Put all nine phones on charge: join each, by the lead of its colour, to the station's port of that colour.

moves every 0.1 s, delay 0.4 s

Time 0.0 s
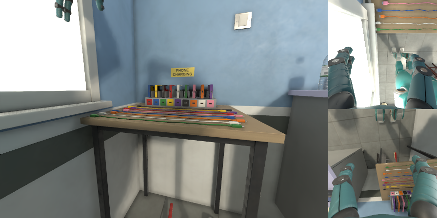C510 R545452286500600500405500531126t500425646i512574647m488574647e607417253 L438442351500600500596500470126t500575645i512426647m488426647e481412297 E518509

hold
R500498500e500502503 L500498500e502503504
R500492499e501504509 L500492499e503508511
R500486499e500501512 L500486499e503504513
R499480499501500500500e499495512 L500480499501500500500e500492507
R499475499e497490510 L499474499e496481500
R500473499e495488508 L499472498e493476497
R500476499e496486505 L499475499e494477496
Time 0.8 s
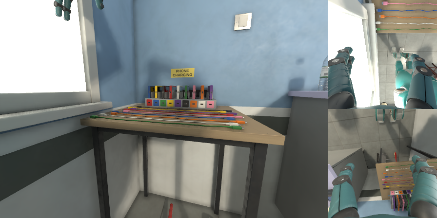C510 R545451285500600500405500531126t500425646i512574647m488574647e607420255 L438441350500600500596500470126t500575645i512426647m488426647e482415299 E518509

R500479499e497484502 L500478500500500499500e496479497
R499478500e497482500 L500478499e496478496
R499477500501500500500e496481499 L500477499501500500500e496477495
R500480499e497483498 L499480499e497479495
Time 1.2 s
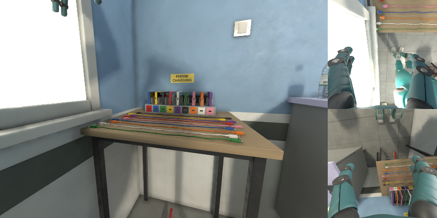C510 R544449284500600501405500531126t500425646i512574647m488574647e606426258 L437439349500600501596500470126t500575645i512426647m488426647e480418298 E518509

R500481499e497483497 L500481499e496480496
R500480500e496482496 L500479500e494480495
R500481499e497482494 L500481500e494480495
R500481499e496480492 L500481500e492480494
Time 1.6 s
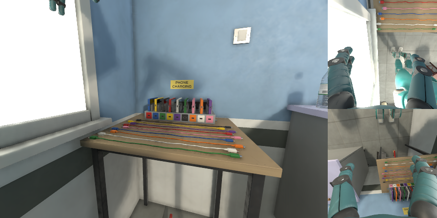C510 R544450282500600502405500531126t500425646i512574647m488574647e604429256 L437439347500600502595500470126t500575645i512426647m488426647e478419295 E518509

R500482500e495480490 L500482500e491480493
R500487502e496483489 L501488501e490483493
R501492504499500500500e496485488 L502493504499500500500e489486493
R502500504498500500500e497494494 L502502506e491495498
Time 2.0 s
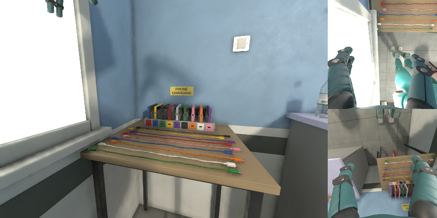C510 R543452280500600502405500531126t500425646i512574647m488574647e602433253 L436442345500600502596500470126t500575645i512426647m488426647e475421292 E518509

R502504504 L501506505499500500500
hold
R500499500500500500500 L500498499500500500500
hold
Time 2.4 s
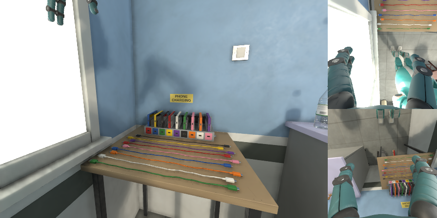C510 R543460280500600500405500531126t500425646i512574647m488574647e600437247 L437450346500600500596500470126t500575645i512426647m488426647e469426288 E518509

hold
B503498498
B512494491
B523488483
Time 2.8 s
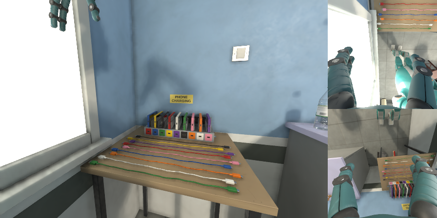C510 R544461281500600499405500531126t500425646i512574647m488574647e600437247 L437451346500600499596500471126t500575645i512426647m488426647e469426288 E518509

B534482475
B543477468
B549473463
B553470461
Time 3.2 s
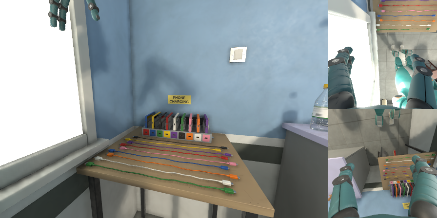C510 R543460281500600500405500531126t500425646i512574647m488574647e599438248 L436451346501600500596499471126t500575645i512426647m488426647e468426288 E518509

B554469460
B553470460
B549473463
B543476467
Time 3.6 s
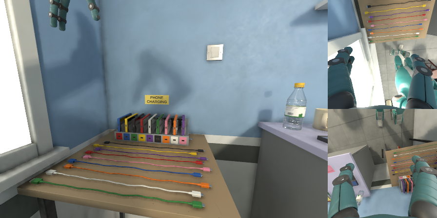C510 R544461281500600500405500531126t500425646i512574647m488574647e597437246 L437451346500600500596500470126t500575645i512426647m488426647e465426285 E518509

B535481474
B526486481
B514493489
L497499498
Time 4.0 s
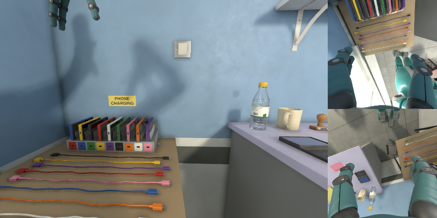C510 R544461281500600499405500531126t500425646i512574647m488574647e597437246 L437451346500600499596500471126t500575645i512426647m488426647e466426285 E518509

hold
hold
hold
hold
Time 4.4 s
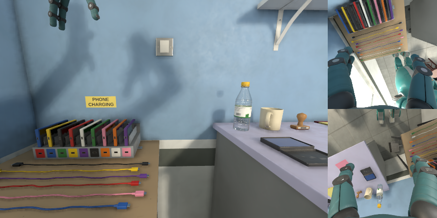C510 R544461281500600499405500531126t500425646i512574647m488574647e599437247 L437450346500600499596500471126t500575645i512426647m488426647e468426288 E518509

hold
hold
hold
hold
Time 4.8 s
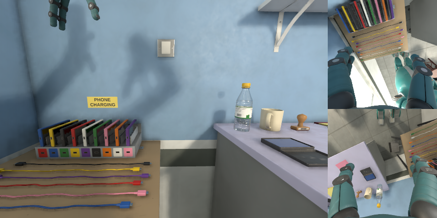C510 R544461281500600500405500531126t500425646i512574647m488574647e600437247 L437451346500600500596500471126t500575645i512426647m488426647e469426288 E518509

hold
E506504
E527521
E557545
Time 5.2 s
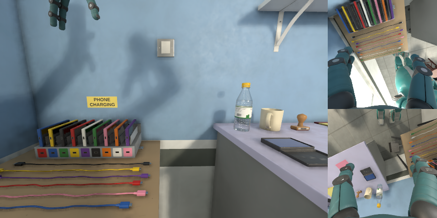C510 R544460281500600500405500531126t500425646i512574647m488574647e600437247 L437450346500600500596500471126t500575645i512426647m488426647e469426288 E518509

E583565
E593573
E580563
E551540
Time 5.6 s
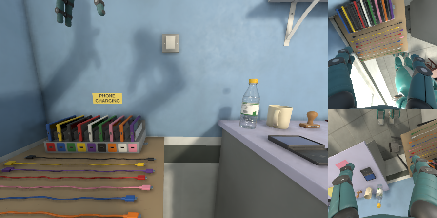C512 R547459278500600500407500537126t500425646i512574647m488574647e601436241 L444449350500600500594500465126t500575645i512426647m488426647e473425290 E522512

hold
hold
hold
hold
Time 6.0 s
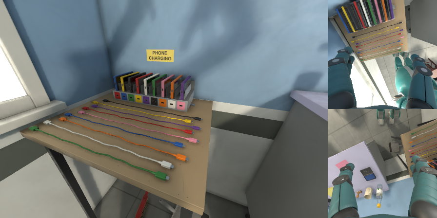C529 R562453259500600500426500568126t500425646i512574647m488574647e599430205 L492443363500600500574500433126t500575645i512426647m488426647e497419297 E543529

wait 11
L497502499503499501500t500495500i500505500m500505500
L494504497507497503500t500488500i500512500m500512500e513501481
L489508494513495507500t500488500i500512500m500512500e522502467
L484511491518494509500t500490500i500511500m500511500
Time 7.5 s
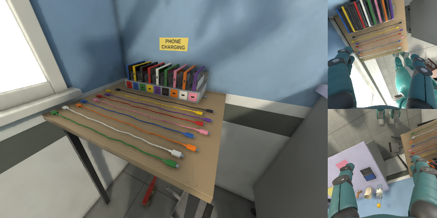C531 R563452256500600500430500572126t500425646i512574647m488574647e597429200 L499442364500600500571500429126t500575645i512426647m488426647e501418297 E546531

L481515490520494511500t500493500i500511500m500511500
L477516491522493512500t500495500i500511500m500511500
L476519492523493512500t500495500i500511500m500511500
L475521493523494512500t500494499i500511498m500511498e525543462
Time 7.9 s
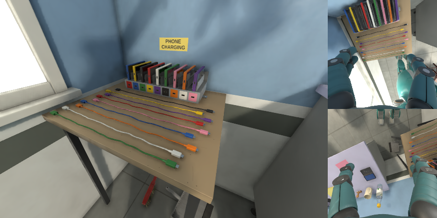C531 R563452256500600500430500572126t500425646i512574647m488574647e597429200 L496444363495599511573511433111t500565646i512437647m488437647e506418289 E546531

L475523495522495513500t500492500i500511494m500511494e520545466
L474523497521495512500t500492499i500512488m500512488e515547471
L481519499516497509500t500491499i500513486m500513486e509537481
L486511500509498506500t500491495i500511490m500511490e505527493
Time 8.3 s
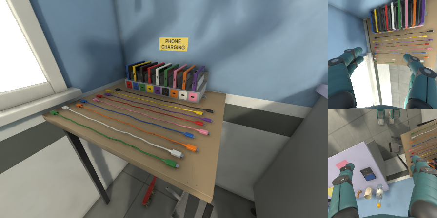C531 R563452256500600500430500572126t500425646i512574647m488574647e597429200 L486451359476588541575543450091t500557646i512449647m488449647e521432271 E546531

L488511501505498504500t500491492i500510495m500510495e505545512
L491509501506499503500t500490488i500509498m500509498e502561523
L493510501506500504500t500489488i500506499m500506499e497559520
L493510500505500504500t500490492i500505500m500505500e494547514
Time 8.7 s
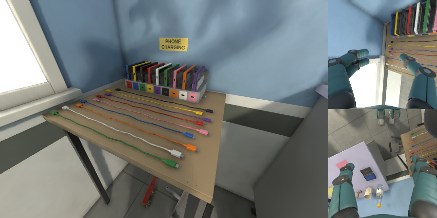C531 R563452256500600500430500572126t500425646i512574647m488574647e597429200 L476459358460567563568567471065t500548645i512466636m488466636e527450259 E546531

L491509500506500504500t500493496i500503500m500503500e493537508
L487516502507501505500t500494499e491544506
L478527504509502508500t500495500e482562506
L471535506511503511500t500495500e472573503
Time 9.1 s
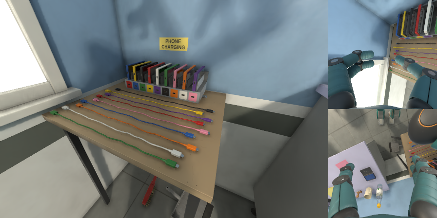C531 R563452256500600500430500572126t500425646i512574647m488574647e597429200 L472464358455559568564574478041t500534633i512476631m488476631e528473266 E546531

L467542509509507512500t500499500e467569498
L465549512504511512500t500498499i500502499m500502499e464559497
L465551515497514511500t500494498i500506498m500506498
L468552518490517510500t500499500i500501500m500501500
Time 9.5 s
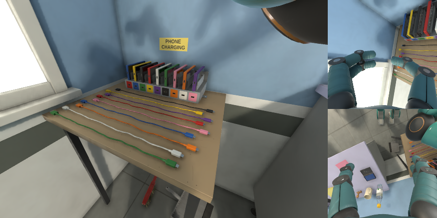C531 R563452256500600500430500572126t500425646i512574647m488574647e597429200 L464473360452544576555583487029t500525629i512479631m488479631e519502269 E546531

L474548518484518507500t500500501i500498501m500498501
L480541517481517505500i500497501m500497501
L485536516480517505500
L488533515479516504500
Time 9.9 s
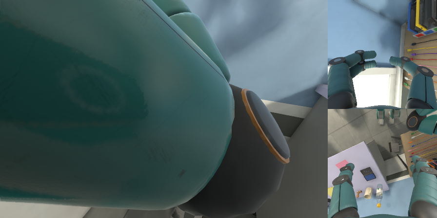C531 R563452256500600500430500572126t500425646i512574647m488574647e597429200 L451491365457534584539591483024t500522629i512481630m488481630e507521269 E546531

L490529513478514503500
L490527512477514503500
L492525512477513502500
L493525512477513502500
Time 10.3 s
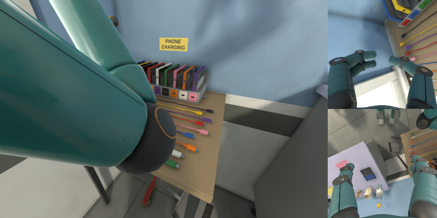C531 R563452256500600500430500572126t500425646i512574647m488574647e597429200 L441510372475553581521585452025t500522630i512480631m488480631e492530283 E546531

L494524512477513502500e484486530
L495523512477512503500e494478530
L497521514477512503500e498473530
L498521515477511502500e496471529
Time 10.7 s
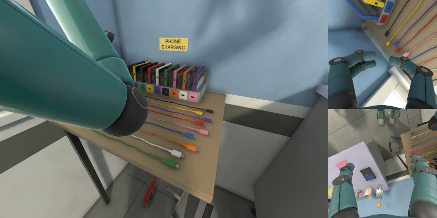C531 R563452256500600500430500572126t500425646i512574647m488574647e597429200 L437525378489580559502560420025t500522630i512480631m488480631e479528303 E546531

L498519514479510502500e495470526
L498516513482509502500e495471523
L499513510486507501500e495477518
L500509507491504501500e495485512
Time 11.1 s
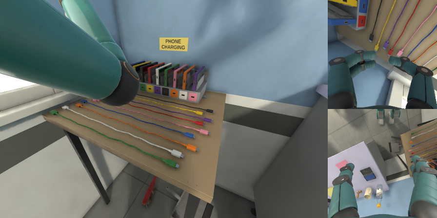C531 R563452256500600500430500572126t500425646i512574647m488574647e597429200 L435534382493594533486532406025t500522630i512480631m488480631e477520313 E546531

L500504504495502501500e497492506
hold
L500500500
hold
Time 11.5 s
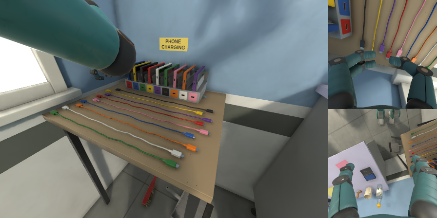C531 R563452256500600500430500572126t500425646i512574647m488574647e597429200 L434541387494600506473504404025t500522630i512480631m488480631e474508323 E546531

hold
Le508492501
Le517478503
Le521469504
Le519466505
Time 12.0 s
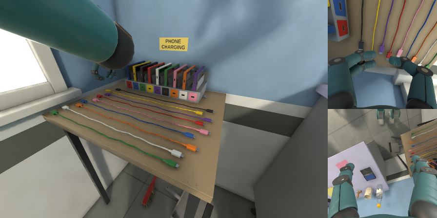C531 R563452256500600500430500572126t500425646i512574647m488574647e597429200 L434542388493600502471500404025t500522630i512480631m488480631e473506325 E546531

L501500500e516465505
Le512463505
Le509461505
Le505461505
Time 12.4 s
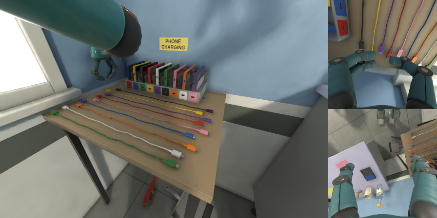C531 R563452256500600500430500572126t500425646i512574647m488574647e597429200 L434543388494600502471500404025t500522630i512480631m488480631e479498326 E546531

Le500461505
L501499501e496461504
Le493462504
L500500500500501501500e489463504
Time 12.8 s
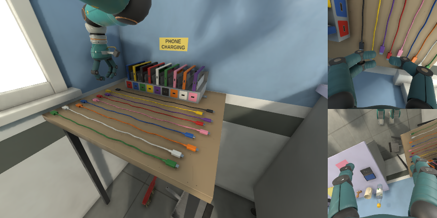C531 R563452256500600500430500572126t500425646i512574647m488574647e597429200 L434543388494600502471500404025t500522630i512480631m488480631e485477329 E546531

L500499500e486465503
Le483468502
L500500500500500500500
hold
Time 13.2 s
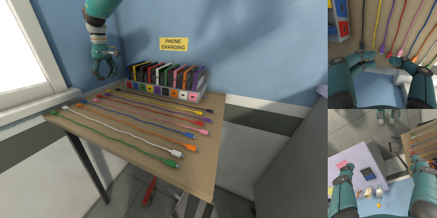C531 R563452256500600500430500572126t500425646i512574647m488574647e597429200 L434543388494600502471500404025t500522630i512480631m488480631e483464331 E546531

hold
hold
hold
L498506505500497500500
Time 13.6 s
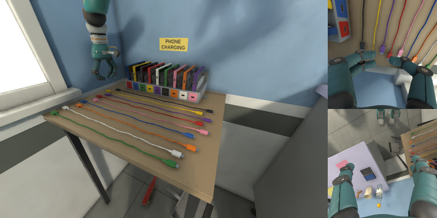C531 R563452256500600500430500572126t500425646i512574647m488574647e597429200 L434543388493600502471500404025t500522630i512480631m488480631e477452332 E546531

L497513512500494500500e496524506
L497523521501492500500e493543507
L500529526501491499500e487552507
L506525523500493499500e485544504
